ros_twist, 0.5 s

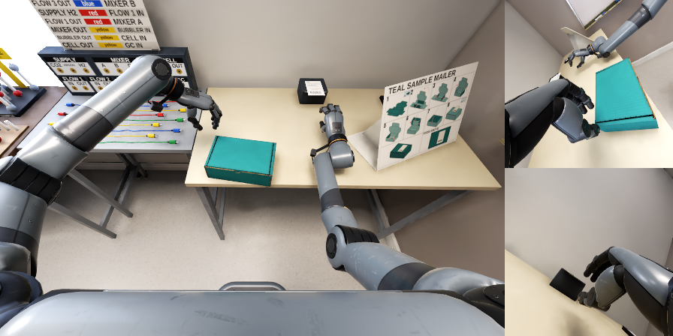R 762 -291 934, 86 1 -51, 51 0 86, 31, tips 17 23 123, 26 71 125, 6 70 125, -15 71 121. L 619 154 1022, 1 -4 -100, -25 97 -4, 31, tips 17 -23 124, 26 -71 125, 6 -71 125, -15 -71 121. Base. Head 0 55. Camera 122 0 1483, 57 0 -82, 0 -100 0

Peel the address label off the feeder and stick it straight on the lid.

right_twist: {linear: {x: 0.000, y: 0.000, z: 0.000}, angular: {x: 0.00, y: 0.00, z: 0.00}}
right_gripper: {position: 0.032}
right_thumb: {thumb_x: 0.000, thumb_y: 0.000, thumb_z: 0.000}
right_index: {index_x: 0.000, index_y: 0.000, index_z: 0.000}
right_middle: {middle_x: 0.000, middle_y: 0.000, middle_z: 0.000}
right_ring: {ring_x: 0.000, ring_y: 0.000, ring_z: 0.000}
left_twist: {linear: {x: 0.000, y: 0.000, z: 0.000}, angular: {x: 0.00, y: 0.00, z: 0.00}}
left_gripper: {position: 0.032}
left_thumb: {thumb_x: 0.000, thumb_y: 0.000, thumb_z: 0.000}
left_index: {index_x: 0.000, index_y: 0.000, index_z: 0.000}
left_middle: {middle_x: 0.000, middle_y: 0.000, middle_z: 0.000}
left_ring: {ring_x: 0.000, ring_y: 0.000, ring_z: 0.000}
cmd_vel: {linear: {x: 0.069, y: 0.000}, angular: {z: 0.001}}
head: {pan: 0.00, tilt: 0.00}
